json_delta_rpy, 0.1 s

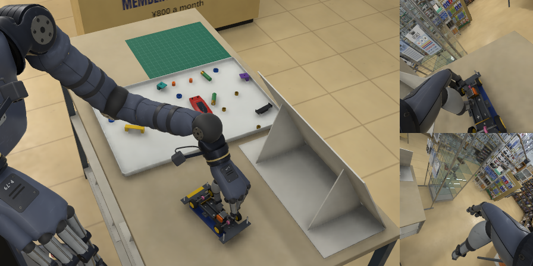R 472 -189 468, 0 0 -100, 100 0 0, 96, tips 15 -12 123, 21 106 124, 4 106 125, -13 107 122, -28 104 102. L 548 245 49, -3 -6 -100, -91 42 0, 13, tips 16 -28 124, 16 -67 125, 6 -45 63, -10 -43 56, -22 -42 51. Base. Camera 789 -418 1010, -30 65 -70, 91 42 0

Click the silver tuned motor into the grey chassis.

{"left": {"position": {"x": -0.2, "y": -0.8, "z": 4.6}, "rotation": {"roll": 0.3, "pitch": -0.1, "yaw": 0.0}, "grip": 0.16, "index": {"index_x": -0.3, "index_y": -1.1, "index_z": 0.5}}}
